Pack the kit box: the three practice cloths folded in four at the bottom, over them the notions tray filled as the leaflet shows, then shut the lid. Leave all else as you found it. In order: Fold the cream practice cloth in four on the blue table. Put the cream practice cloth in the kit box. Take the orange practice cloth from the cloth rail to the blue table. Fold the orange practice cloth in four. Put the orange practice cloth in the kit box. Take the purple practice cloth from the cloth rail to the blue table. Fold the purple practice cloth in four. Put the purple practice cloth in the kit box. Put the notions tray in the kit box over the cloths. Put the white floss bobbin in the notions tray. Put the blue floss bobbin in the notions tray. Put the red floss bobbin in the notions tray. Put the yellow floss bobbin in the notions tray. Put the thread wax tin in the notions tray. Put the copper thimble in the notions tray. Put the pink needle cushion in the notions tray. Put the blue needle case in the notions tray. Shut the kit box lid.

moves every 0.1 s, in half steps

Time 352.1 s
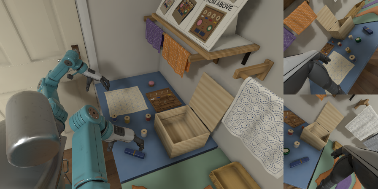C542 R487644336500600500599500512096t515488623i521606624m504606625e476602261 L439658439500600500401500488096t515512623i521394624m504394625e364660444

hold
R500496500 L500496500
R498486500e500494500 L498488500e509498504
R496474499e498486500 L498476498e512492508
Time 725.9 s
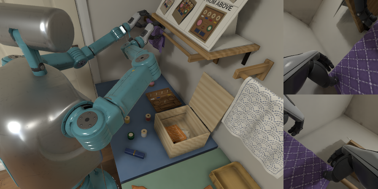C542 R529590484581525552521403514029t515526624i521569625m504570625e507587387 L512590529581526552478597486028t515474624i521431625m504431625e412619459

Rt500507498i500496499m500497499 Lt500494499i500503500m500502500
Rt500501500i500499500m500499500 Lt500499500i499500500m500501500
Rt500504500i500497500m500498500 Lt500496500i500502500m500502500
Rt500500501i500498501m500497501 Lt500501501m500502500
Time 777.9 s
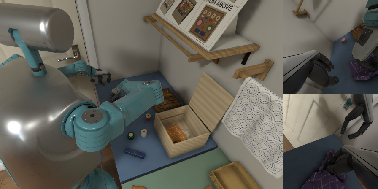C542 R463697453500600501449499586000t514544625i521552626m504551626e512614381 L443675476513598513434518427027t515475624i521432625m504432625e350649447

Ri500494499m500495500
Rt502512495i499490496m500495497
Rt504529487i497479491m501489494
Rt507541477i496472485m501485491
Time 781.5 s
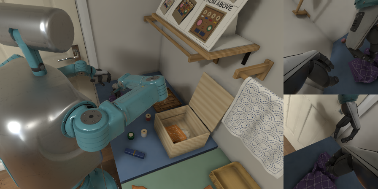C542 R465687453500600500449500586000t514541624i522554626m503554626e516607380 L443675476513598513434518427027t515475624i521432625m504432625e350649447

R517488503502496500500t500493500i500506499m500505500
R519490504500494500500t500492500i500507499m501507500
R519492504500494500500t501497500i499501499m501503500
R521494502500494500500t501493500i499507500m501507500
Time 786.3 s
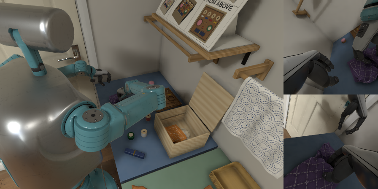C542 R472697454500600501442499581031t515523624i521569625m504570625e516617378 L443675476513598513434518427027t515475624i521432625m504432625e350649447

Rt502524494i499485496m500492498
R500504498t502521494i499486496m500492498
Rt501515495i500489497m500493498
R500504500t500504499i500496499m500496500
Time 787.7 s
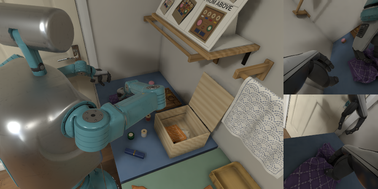C542 R472698454500600501442499581015t515533624i521563625m504563625e515617378 L443675476513598513434518427027t515475624i521432625m504432625e350649447

Rt500492501i500506501
R502508498t500492501m500503501
Rt500502500i500499500m500500501
R502506498t501512497i500492498m500497499
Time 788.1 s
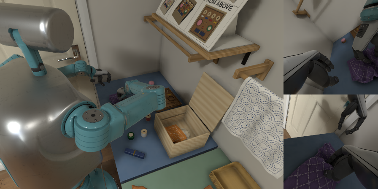C542 R472697454499600500442499581019t515530624i521565625m504565625e515617378 L443675476513598513434518427027t515475624i521432625m504432625e350649447

Rt502523493i499486496m500493498
Rt503528489i499483494m500491497
Rt503525488i499484493m500491497
R500504498t503521489
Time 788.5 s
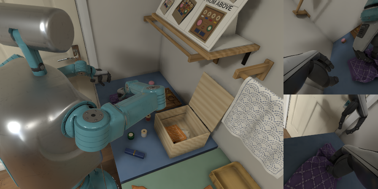C542 R472698454499600500442499581000t516544621i520557623m504557623e515618378 L443675476513598513434518427027t515475624i521432625m504432625e350649447

R500506500t502518492i500487495
Rt502513494i500489496m501498499
Rt501508497i500492498m500499500
Rt500504499i500495499m500500501
Rt501509497i500492498m500498500
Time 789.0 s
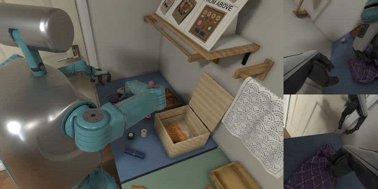C542 R472698454499600500442499581000t516543622i521557624m504557624e515618378 L443675476513598513434518427027t515475624i521432625m504432625e350649447

hold
Rt502518492i499486495m500495498
Rt503524488i499483492m500493497
Rt504528485i499480490m501492496
Rt504529484i500479490m501492496
hold
Rt504529484i499478490
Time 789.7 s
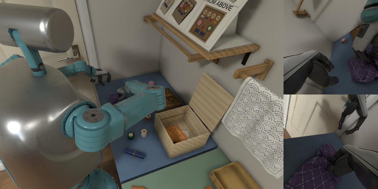C542 R472698454499600500442499581000t515544622i519557625m505555623e515618378 L443675476513598513434518427027t515475624i521432625m504432625e350649447

hold
Rm500492496
R502506498i500477489
Rt505530483
hold
Rm500491496
hold
R500506498
R500502498
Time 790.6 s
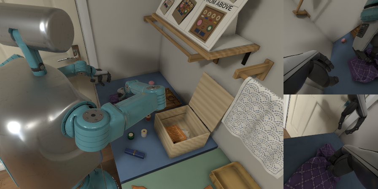C542 R472698454499600501442499582000t516545622i522556625m503554623e516618378 L443675476513598513434518427027t515475624i521432625m504432625e350649447

R500494498
R500486498500500498500
R500476498500500498500
R500474498i497477489
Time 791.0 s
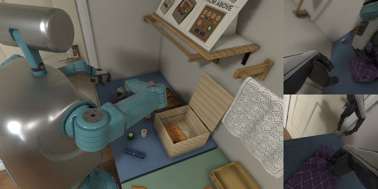C542 R472695454500600500442500581000t516545622i522556625m503553623e516615378 L443675476513598513434518427027t515475624i521432625m504432625e350649447

R500474500
R500474502
R500474500t504530483
R500476500
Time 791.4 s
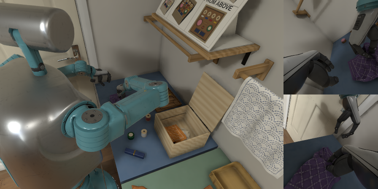C542 R472690454500600500442500581000t516545622i523556625m503553623e518612378 L443675476513598513434518427027t515475624i521432625m504432625e350649447

R500476500
R500476500m502492496
R500474500
R500480500
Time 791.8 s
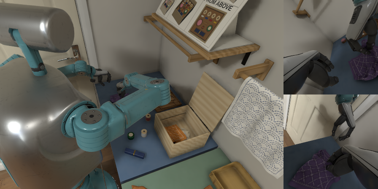C542 R472684454500600500442500581000t516545622i523556625m505554623e519609377 L443675476513598513434518427027t515475624i521432625m504432625e350649447

R500486500m500491496e500484502
hold
hold
Ri497476489
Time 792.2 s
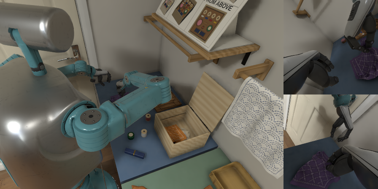C542 R472682454500600500442500581000t516545622i523556625m504553624e519607377 L443675476513598513434518427027t515475624i521432625m504432625e350649447

hold
Ri497476488
Rt505531483
hold
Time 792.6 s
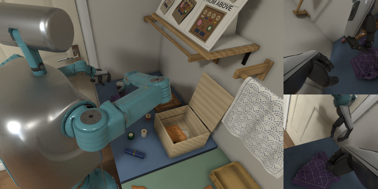C542 R472683454500600500442500581000t516545622i522556625m504553624e519607377 L443675476513598513434518427027t515475624i521432625m504432625e350649447

hold
Rm501491495
Rt504531482
R500498500
R500492502
R500486502
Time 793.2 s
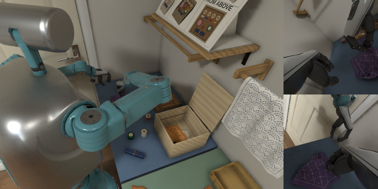C542 R472681454500600500442500581000t517546622i523556625m505553624e519606377 L443675476513598513434518427027t515475624i521432625m504432625e350649447

R500480502
R500476500
R500476500
R500476500
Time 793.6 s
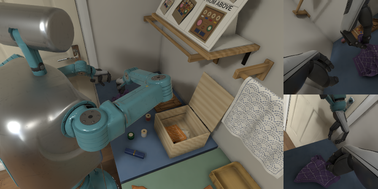C542 R472677454500600500442500581000t517546622i523556625m505553624e520604377 L443675476513598513434518427027t515475624i521432625m504432625e350649447

R500476500
R500478500
R500484500
R500490500
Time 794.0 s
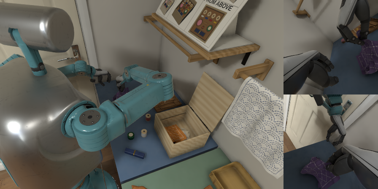C542 R472673454500600500442500581000t517546622i523556625m505553624e521601376 L443675476513598513434518427027t515475624i521432625m504432625e350649447

hold
hold
hold
hold
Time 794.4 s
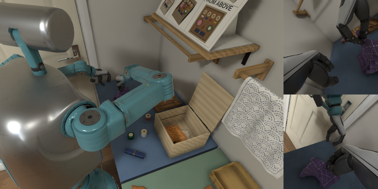C542 R472672454500600500442500581000t517546622i523556625m505553624e521601376 L443675476513598513434518427027t515475624i521432625m504432625e350649447

hold
hold
hold
hold
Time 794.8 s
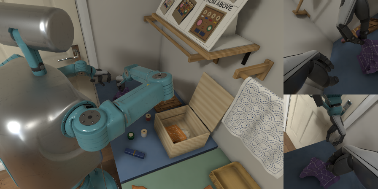C542 R472672454500600500442500581000t517546622i523556625m505553624e521601376 L443675476513598513434518427027t515475624i521432625m504432625e350649447

hold
hold
hold
hold
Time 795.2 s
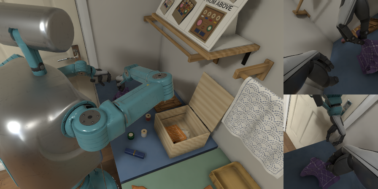C542 R472672454500600500442500581000t517546622i523556625m505553624e521601376 L443675476513598513434518427027t515475624i521432625m504432625e350649447

hold
hold
hold
hold
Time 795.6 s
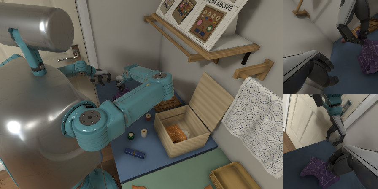C542 R472672454500600500442500581000t517546622i523556625m505553624e521601376 L443675476513598513434518427027t515475624i521432625m504432625e350649447

hold
hold
hold
hold
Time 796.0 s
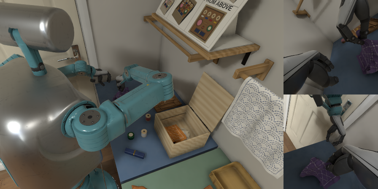C542 R472672454500600500442500581000t517546622i523556625m505553624e521601376 L443675476513598513434518427027t515475624i521432625m504432625e350649447

hold
R500484498500504500500
R501468496500508500500
R507452492500510500500e510458492
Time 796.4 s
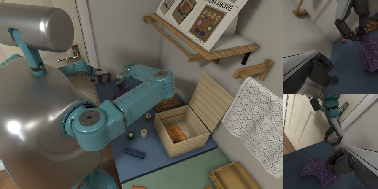C542 R472668453500600500445500583000t517546622i523556625m505553624e522599376 L443675476513598513434518427027t515475624i521432625m504432625e350649447

R510442488500512500500e513448485
R511436485500516500500
R513438483500518500500
R516448478500522500500
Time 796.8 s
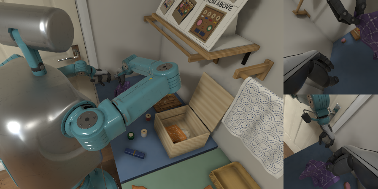C542 R475655450500600500455500589000t517546622i523557625m505553624e525588372 L443675476513598513434518427027t515475624i521432625m504432625e349649447

R520456477500526500500
R523462473500530500500
R526464470500530500500
R530468467498530500500e513462466
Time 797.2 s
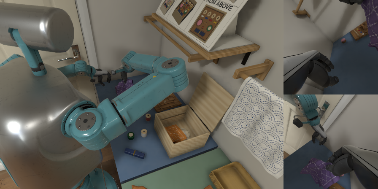C542 R480647444500600501475499597000t517546622i523557625m505553624e528580365 L443675476513598513434518427027t515475624i521432625m504432625e349649447

R532470467498532500500
R533470464500532500500
R537472461500530500500
R540474459498530500500
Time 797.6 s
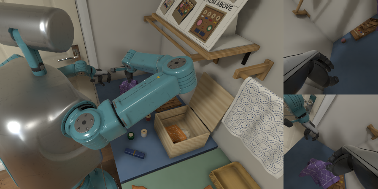C542 R487641436500600500498500600000t517546622i523557625m505553624e531574357 L443675476513598513434518427027t515475624i521432625m504432625e349649447

R542476458498532500500
R542478458500532500500
R542480458500530498500e511482457
R544482456498530498500e511482455
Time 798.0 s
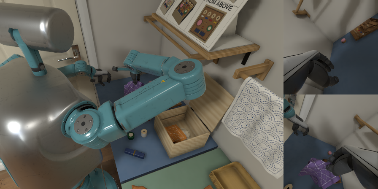C542 R496637427500600500520500598000t517546622i523557625m505553624e535571347 L443675476513598513434518427027t515475624i521432625m504432625e349649447

R544484456498530500500e509486455
R544488458500532500500
R544490458500532500500
R546492457500530498500t503530482
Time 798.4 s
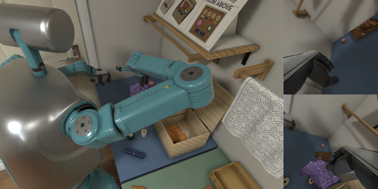C542 R505634418500600501542500591000t517546622i523557625m505553624e537570338 L443675476513598513434518427027t515475624i521432625m504432625e350649447

R546494457498530498500
R548494457498530500500
R550494457498528500500e506500454
R550496457500526500500e504500452
